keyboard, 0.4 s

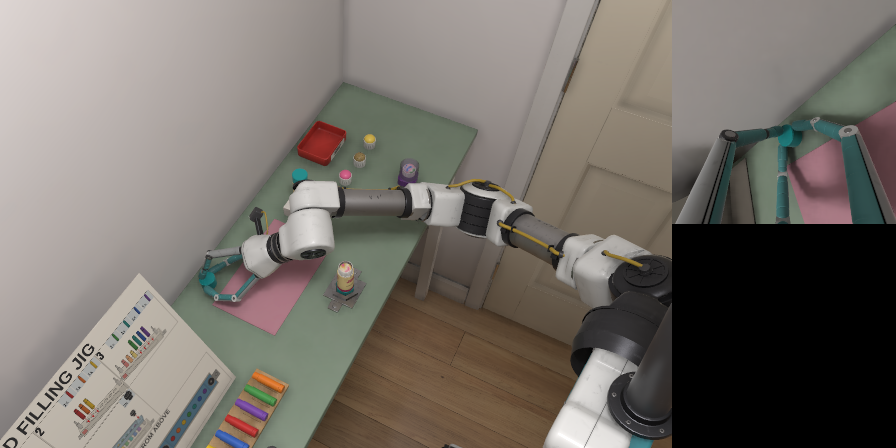R -262 1133 696, -76 64 9, 64 77 -7, 22, tips 0 -7 200, 20 9 198, -21 9 198. Base. Camera 1161, 0 81 59, 100 0 0

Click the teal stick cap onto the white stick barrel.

> d34 r53 s2 q1 j1 x15
